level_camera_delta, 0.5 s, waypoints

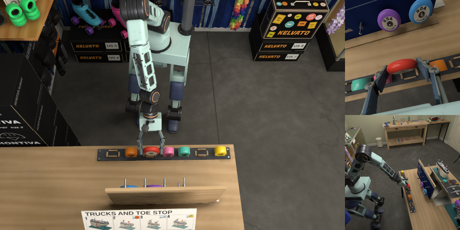R -45 1303 489, 2 83 -55, -100 0 -4, 78. Base. Camera 1400, 4 89 46, 100 -4 0

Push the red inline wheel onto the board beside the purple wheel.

R592493422514500500488 B500500500
